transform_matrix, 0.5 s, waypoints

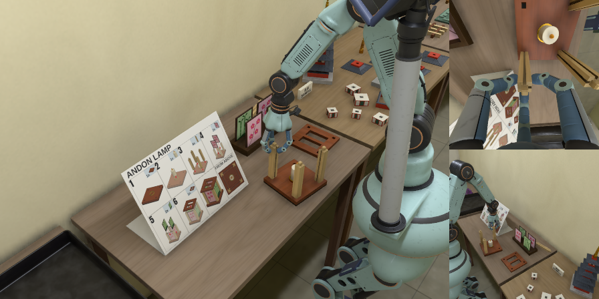R 347 122 165, 2 11 -99, -78 63 5, 23, tips 0 -19 146, 17 11 146, -17 10 145. Base. Camera -303 1080 1104, 52 -57 -63, -75 -66 -2
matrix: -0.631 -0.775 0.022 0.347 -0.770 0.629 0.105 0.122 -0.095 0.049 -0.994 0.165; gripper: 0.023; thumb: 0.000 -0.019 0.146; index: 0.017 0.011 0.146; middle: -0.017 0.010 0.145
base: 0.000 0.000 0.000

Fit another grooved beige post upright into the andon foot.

matrix: -0.630 -0.776 0.022 0.347 -0.770 0.629 0.105 0.122 -0.095 0.049 -0.994 0.160; gripper: 0.026; thumb: 0.000 -0.021 0.146; index: 0.019 0.012 0.146; middle: -0.019 0.011 0.145
